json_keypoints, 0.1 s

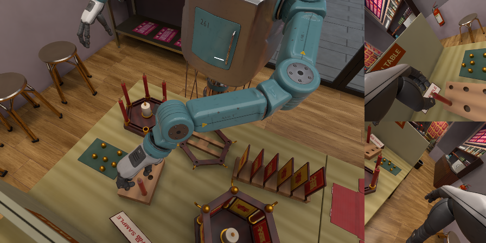R 400 -380 1035, 0 0 -100, 100 0 0, 96, tips 15 -12 123, 24 105 124, 6 106 125. L 676 163 978, 0 0 -100, -95 30 0, 28, tips 14 -25 124, 24 -68 126, 7 -69 125. Base. Camera 762 377 1500, -47 -38 -80, -66 75 3
{"right": {"points": [399.9, -380.1, 1155.1, 341.9, -380.1, 1035.1, 457.9, -380.1, 1035.1], "thumb": [15.1, -12.0, 123.1], "index": [24.0, 105.4, 124.3], "middle": [6.2, 106.3, 125.3]}, "left": {"points": [675.9, 163.7, 1098.4, 653.0, 170.6, 978.4, 698.9, 156.1, 978.5], "thumb": [14.4, -25.3, 124.5], "index": [24.0, -68.3, 125.6], "middle": [6.5, -68.7, 125.5]}, "base": [0.0, 0.0, 0.000]}

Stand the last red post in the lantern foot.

{"right": {"points": [400.1, -380.1, 1155.1, 342.1, -380.0, 1035.1, 458.1, -380.1, 1035.0], "index": [24.1, 105.5, 124.3], "middle": [6.1, 106.3, 125.3]}, "left": {"points": [676.5, 163.4, 1072.2, 653.5, 170.4, 952.1, 699.7, 155.8, 952.2], "thumb": [14.6, -25.4, 124.5], "middle": [6.5, -68.6, 125.5]}}
